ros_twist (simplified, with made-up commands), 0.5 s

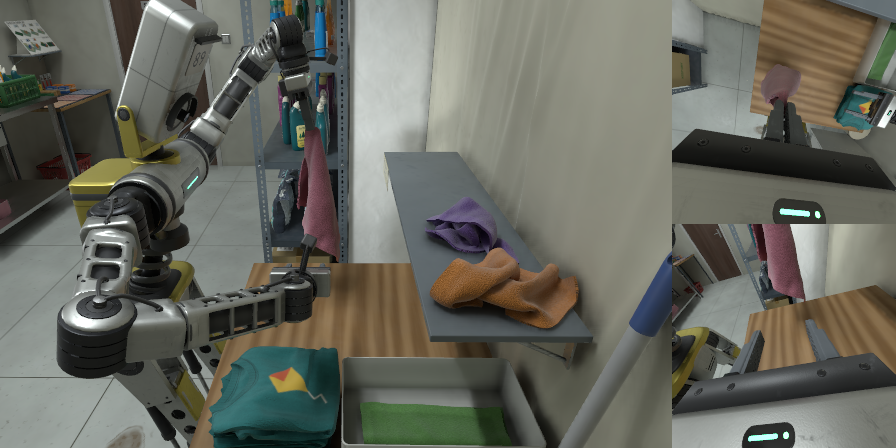R 373 -135 1054, 0 95 -31, 100 0 0, 59. L 370 126 1295, 21 0 -98, 0 -100 0, 4. Base. Camera 462 -931 1559, -3 89 -45, 100 3 -1

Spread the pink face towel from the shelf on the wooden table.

right_twist: {linear: {x: 0.000, y: 0.000, z: 0.000}, angular: {x: 0.00, y: 0.00, z: 0.00}}
right_gripper: {position: 0.059}
left_twist: {linear: {x: 0.000, y: 0.000, z: 0.000}, angular: {x: 0.00, y: 0.00, z: 0.00}}
left_gripper: {position: 0.002}
cmd_vel: {linear: {x: 0.000, y: 0.000}, angular: {z: 0.000}}
